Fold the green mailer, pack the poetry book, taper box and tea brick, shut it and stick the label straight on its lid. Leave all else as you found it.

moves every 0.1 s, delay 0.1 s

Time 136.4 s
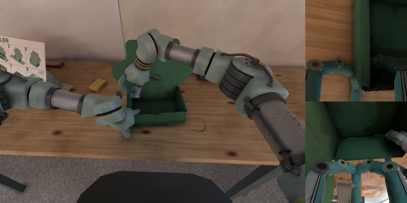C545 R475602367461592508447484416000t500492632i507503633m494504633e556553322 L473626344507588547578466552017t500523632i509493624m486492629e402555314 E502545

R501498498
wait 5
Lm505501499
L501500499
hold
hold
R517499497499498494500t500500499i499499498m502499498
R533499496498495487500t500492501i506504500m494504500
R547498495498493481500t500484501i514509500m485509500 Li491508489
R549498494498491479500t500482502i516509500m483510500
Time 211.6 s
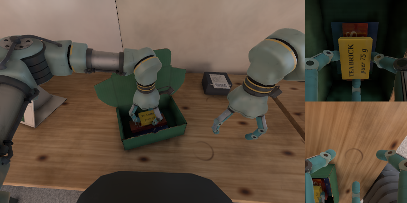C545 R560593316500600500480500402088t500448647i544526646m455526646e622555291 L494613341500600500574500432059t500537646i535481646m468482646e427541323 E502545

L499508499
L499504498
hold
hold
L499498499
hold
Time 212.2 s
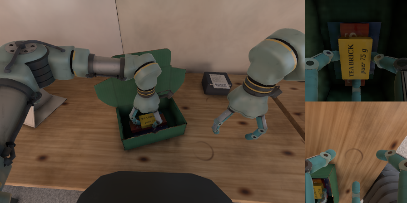C545 R561593316500600500480500402088t500448647i544526646m455526646e622555291 L494617341500600500574500432060t500537646i535481646m468482646e427544323 E502545

hold
L498498500i489511496m506503499
L497499500
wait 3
Lt500492498i491508498m505503499
Lt500497499i497503499m502501499
Lt500501500i501500500m499500500
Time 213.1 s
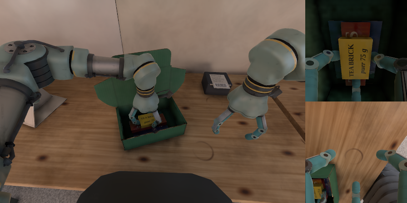C545 R561593316500600500480500402088t500448647i544526646m455526646e622555291 L494617341500600500574500432060t500537646i535481646m468482646e427544323 E502545

Lt500502500i502499500m498499500
Lt500503500i502499500m497498500
Lt500504500i503498500m496498500
Lt500509500i507496500m492495500
Li505497500
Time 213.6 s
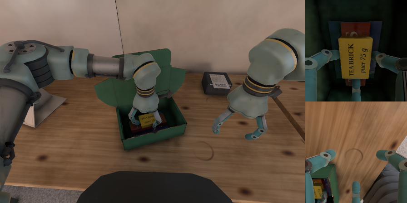C545 R561593316500600500480500402088t500448647i544526646m455526646e622555292 L494617341500600500574500432067t500541646i538479646m465480646e427544323 E502545

hold
Lt500502500
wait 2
L499497499
L499486499
L499472499
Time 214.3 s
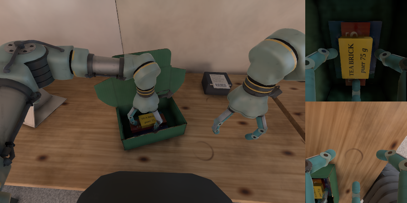C545 R561593316500600500480500402088t500448647i544526646m455526646e622555292 L494617341500600500574500432081t500548646i543476646m458476646e427544323 E502545

L500455497
L500446493500499500500
L497453484500492500500
L492470477500482500500
L484486477500473500500
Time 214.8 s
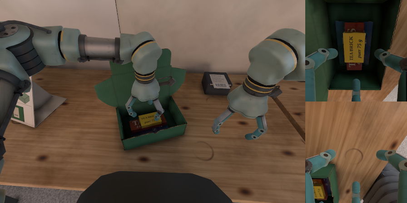C545 R561593316500600500480500402088t500448647i544526646m455526646e622555291 L494600340500600500575500434081t500548646i543476646m458476646e426532321 E502545

L479494483499468500500
L475496489499466500500
L475497491499465500500
L474497491500465500500
L475497491500465500500
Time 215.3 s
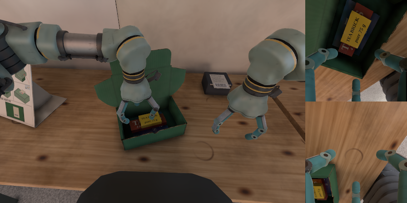C545 R561593317500600500480500402088t500448647i544526646m455526646e622555292 L486596333500600500596500473081t500548646i543476646m458476646e417532318 E502545

L475496491500466500500
L475496492500466500500
L475496492500466501500
L474497492500465501500
L475497492500465500500
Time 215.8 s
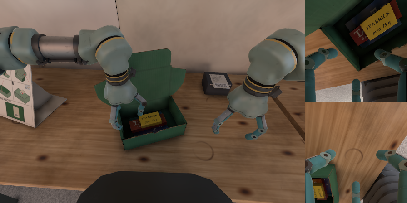C545 R561593317500600500480500402088t500448647i544526646m455526646e623555292 L475595329500600500597499525081t500548646i543476646m458476646e406534314 E502545

L475497492500465500500
L475497491500466500500
L475496491499466500500
L475496491500466500500
L475496492500466500500
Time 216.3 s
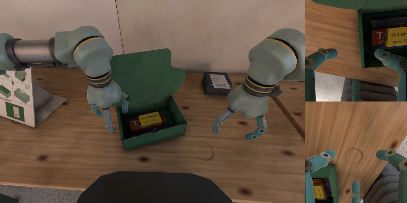C545 R561593317500600500480500402088t500448647i544526646m455526646e623555292 L464594326500600500572500570081t500548646i543476646m458476646e396536309 E502545

L475497492500466500500
L475497492500465500500
L476497491500465500500
L476496491500465500500
L476496492500466500500
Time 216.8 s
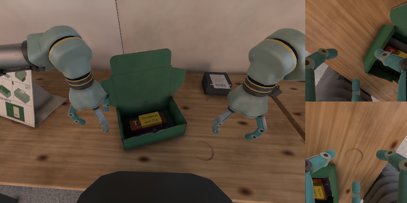C545 R561593317500600500480500402088t500448647i544526646m455526646e623555292 L454593323500600500527500596081t500548646i543476646m458476646e386539302 E502545

L476496492499467500500
L482498494499476501500
hold
hold
L501498499500500500500
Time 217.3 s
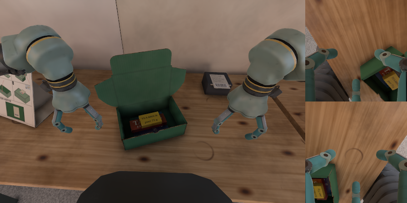C545 R561592317500600500480500402088t500448647i544526646m455526646e623555292 L445592320500600500486500599081t500548646i543476646m458476646e380541296 E502545

L501498499
hold
B497493508
B493481524
B488467543
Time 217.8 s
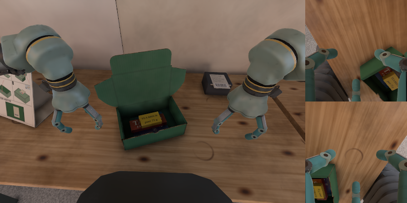C545 R561592317500600500480500402088t500448647i544526646m455526646e623555291 L445592320500600500485500599081t500548646i543476646m458476646e380540296 E502545

B485455558
B482447566
B482445570
B483449566
B486457556
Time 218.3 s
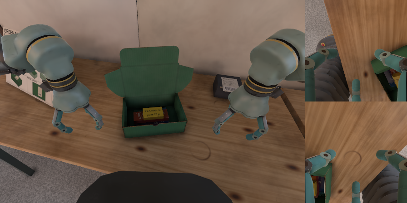C545 R561593317500600500480500402088t500448647i544526646m455526646e623555292 L446592320500600500486500599081t500548646i543476646m458476646e380540297 E502545

B489469540
B494484522
hold
hold
hold
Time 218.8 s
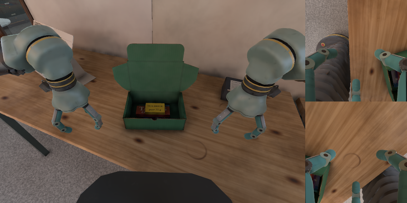C545 R560593317499600500480500402088t500448647i544526646m455526646e621555293 L444592321500600500485500599081t500548646i543476646m458476646e378541297 E502545

hold
hold
hold
hold
hold
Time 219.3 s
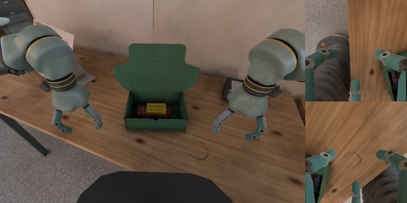C545 R561593317500600500480500402088t500448647i544526646m455526646e623555292 L445592320500600500486500599081t500548646i543476646m458476646e379540296 E502545

hold
Lt500503501i502498501m497498501
Lt500512503i510493503m489494503
Lt500523502i519488502m479488502
Lt500526499i523486499m479488500
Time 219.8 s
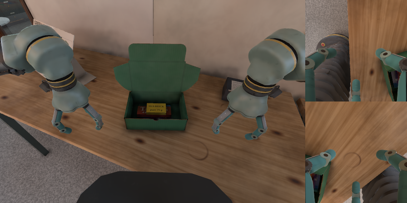C545 R561593317500600500480500402088t500448647i544526646m455526646e623555292 L445592320500600500486500599090t500553648i546474648m454474647e380540296 E502545

Lt500519498i518490498m482489498
Lt500511498
Lt500505499i504498499
hold
hold
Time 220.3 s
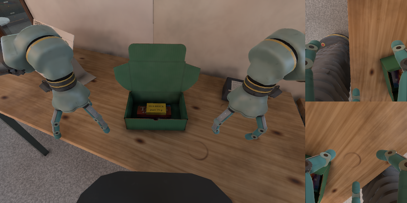C545 R561593317500600500480500402088t500448647i544526646m455526646e623555292 L445592320500600500486500599142t500582647i570459647m429459647e380540296 E502545

Rt500498500i503501501m497502501
Rt500489502i510505502m490506502
Rt500482502i519510502m482511502
Rt500476499i519511500m481511500
Ri516510498m484509498
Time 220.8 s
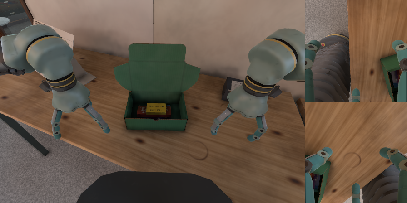C545 R561593317500600500480500402111t500436649i555531648m445532648e623555292 L445592320500600500486500599142t500582647i571459647m429459647e380540296 E502545

Rt500490498
Rt500494499
Rt500497500
Rt500499500i501500500
R500498500501499501500t500508500i496497500m505498500 L500497501501502499500t500495500i496502500m504503500
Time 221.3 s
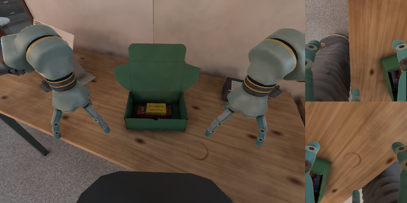C545 R561593317500600500480500402142t500417646i570541647m430541647e623555292 L445592320500600500486500599142t500582647i571459647m429459647e380540296 E502545

R500494506503496504500t500513500i490494500m511494500 L499493508502508497500t500488500i490506500m511506500
R500489511506492508500t500512500i490494500m510494500 L497487517504514494500t500488500i490506500
R500486516508489511500t500509500i491495500m509494500 L496483524505519492500t500490499i491505499m509505499
R499485517509488512500t500506500i491495500m510494500 L496482526506521492500t500494500i491505500m509505500
R499486518509488512500t500505500i491494500m510494500 L497482526506521492500t500495500i491505500m510506500
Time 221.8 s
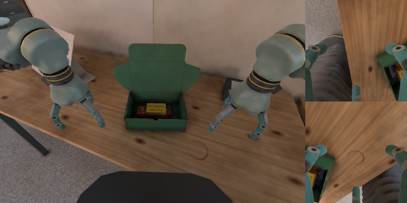C545 R560590320492600505487504401121t500432647i559534647m441534647e625556289 L445589325506600503499497600121t500569647i559466647m441465647e378540294 E502545

R499486518509488511500t500505500i491495500m510495500 L497483526506521492500t500495500i490506500m510506500
R500486518509488511500t500507500i491495500m510495500 L496482526506521491500t500494500i490506500m510506500
R500485518509488511500t500508500i490495500m510494500 L496483526506521491500t500492500i490506500m510506500
R500485518509488512500t500508500i490494500m510494498 L496482526506521491500t500492500i490506499m510506499
R499486518509488512500t500508499i490494496m510494493 L496483526506521492500t500491500i490506495m510506495
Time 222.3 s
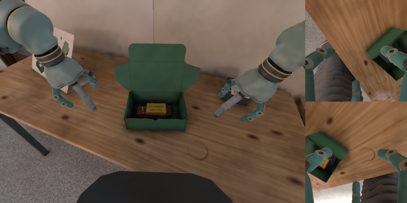C545 R559584329473595514504516401091t500442647i545526647m457525647e628558285 L443582337520598507529487595092t500559647i545474647m456474647e376539292 E502545

R499486518509489512500t500508499i490494491m510494489 L496483526506521492500t500491500i490506490m510506490
R499486518509489512500t500508500i489494488m511494489 L497484524506520493500t500492500i489506487m511507487
R500486518509489512500t500512495i490494490m510494493 L498488516504514495500t500489495i490506491m510506491
R499486518509488512500t500512491i491495494m503498496 Lt500488491i492504496m505503496
R499487518509488512500t500511489i497498498m502499499 Lt500488489i497502499m503501499
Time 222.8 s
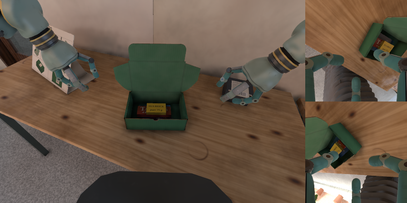C545 R558578337454587520517530406056t500456645i528516635m473515634e629562282 L442575348533594507554475581056t500544646i527484634m473484634e377538293 E502545

R498487519509488511500t500512491i497498499m502499499 Lt500488490i497501499m503502499
R498488520509488511500t500509495 Lt500491494
R498488522509488511500t500503501i496498498m503498498 Lt500497501i496502498m503502498
R497489522509488512500t500501502i489494495m510494495 Lt500499502i490506495m510506495
R496489524509489512500t500498499i500500501m501500500 Lt500502500i500500501m500500501
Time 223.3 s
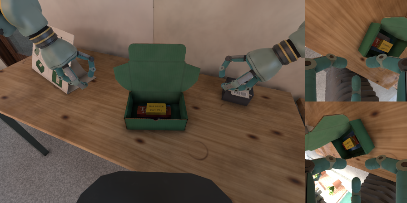C545 R557573346436574520527546415038t500472634i523513632m477513632e628565284 L442575349534594507555475580037t500528633i522487632m477487632e378538293 E502545

R495490524509489512500t500501498i503501502m498501502 Lt500498498
R494491526509489512500t500502498i505503502
R494493527508488512500t500503499
R493493529508488512500 Li501500500
R492494530509488511500
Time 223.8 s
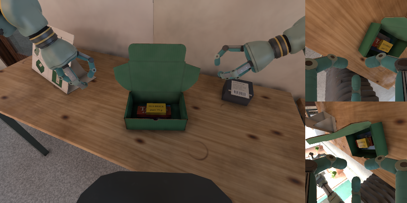C545 R555569357421559516531561427036t500473633i522513633m478513633e623568290 L442575348534594507555475580036t500527633i522487633m478487633e378538293 E502545

R491494531509489511500
R491494532509489511500
R490494531509489512500
R486494530509489511500
R480495527508490509500
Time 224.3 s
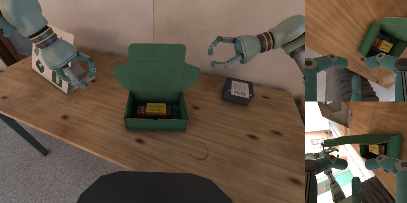C545 R551566371410543507531575441036t500474632i522513633m478513633e611567301 L442575348534594507555475580036t500527633i522487633m478487633e377538293 E502545

R473496519505494506500
R471497511
R479498503
hold
hold
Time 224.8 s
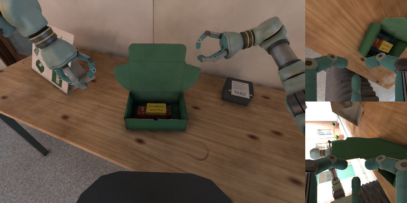C545 R541565379406534501529581449036t500474632i522513633m478513633e599564310 L442575348534594507555475580036t500527633i522487633m478487633e378538293 E502545

hold
hold
hold
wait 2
L501500498
hold
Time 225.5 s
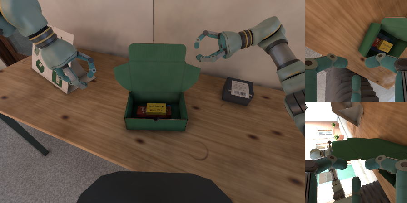C545 R540565379406534502529581449036t500474632i522513633m478513633e599564310 L442575348534594507555475580036t500527633i522487633m478487633e378538293 E502545

hold
hold
R484499499 L503499507501503498500
R468499500499500500500 L505500515502506497500
R455499500 L508501522502508497500
R456499501500500500500 L508501523502508497500
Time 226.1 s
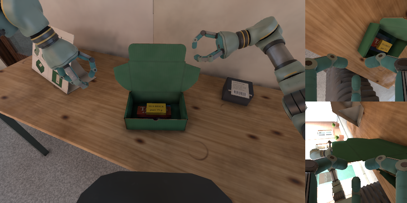C545 R536565380406534502529581449036t500474632i522513633m478513633e597565311 L443575350535593506556473578036t500527633i522487633m478487633e378539294 E502545

R465500500508497500500 L508501523502508497500
R477500500517494500500 L508501522502508496500
R489500499525491500500 L508501522502509496500
R497500500529490500500 L508501522502509496500
R500500499530490499500 L508501522503509497500
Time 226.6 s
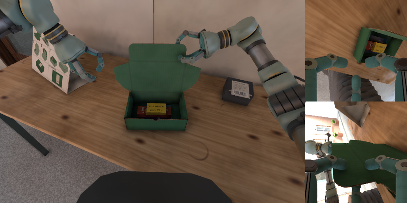C545 R522565380406534501531588463036t500474632i522513633m478513633e591567313 L447576361541591504564468570036t500527633i522487633m478487633e385539301 E502545

R501500499531490498500e496502501 L508501522503508497500
R501499496531493496500 L508501522503508497500
R501498493531496495500 L508501522502508497500
R501497490531499494500 L508501523502508497500
R502497489531500493500 L508501523502508497500
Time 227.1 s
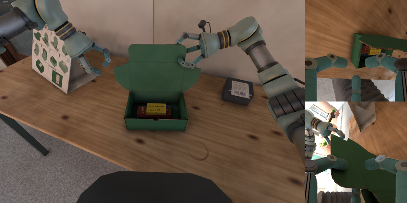C545 R522566380407536506537592510036t500474632i522513633m477513633e593569312 L450577371546589501571463560036t500527633i522487633m478487633e393540307 E502545

R502498489531501493500 L508501522503508496500
R502499490531501492500m503501499 L507501521503508496500
R502500490530500490500 L505501514502506498500
R502502490530500488500m506502498
R501504490529500486500t500501500
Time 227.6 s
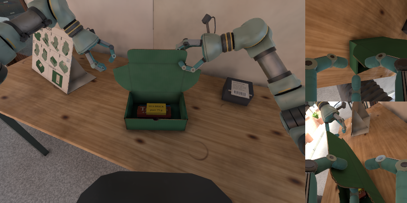C545 R523564376411539524546574549039t500473633i522513633m472511634e601575306 L453578381550586498576457550036t500527633i522487633m478487633e404540315 E502545

R501506490529500485500m508502497
R500508490529500483500t500503500m509502497e511506490
R501508491528499482500m508502497
R500509492528495483500m508503497
R500511493527491484500
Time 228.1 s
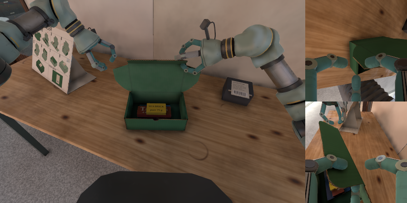C545 R524567373420544542558536573036t500474633i522513633m477512633e608578301 L453578381550587498576457549036t500527633i522487633m478487633e405539315 E502545

R499514495526488484500
R499516497525487484500
R499519501525486484500t500501499
R498521503523486485500m502500499
R499518503516490490500m501500500
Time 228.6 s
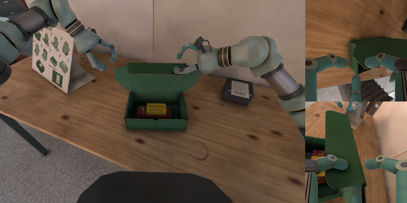C545 R523572371423544546548492587033t500475632i522513633m481514631e611579298 L453578381550587498576457549036t500527633i522487633m478487633e405539315 E502545

R499512502m499501501
Rt500498502m498501502
Rt500497502m497501502
Rm496501502
R500500500498501500500t500496503m496501502
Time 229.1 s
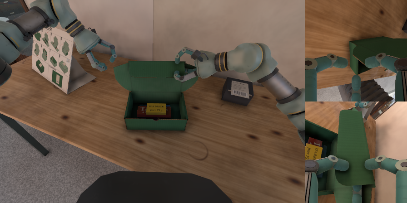C545 R522576372423544546539475589032t500477631i522513633m481513631e611580297 L453578381550587498576458549036t500527633i522487633m478487633e405539315 E502545

R501495498491505505500m496501501
R502489497483510510500t500496503m497500501
R502486496476514514500m499500500
R502485497474515516500m500499500
R502487499473515516500
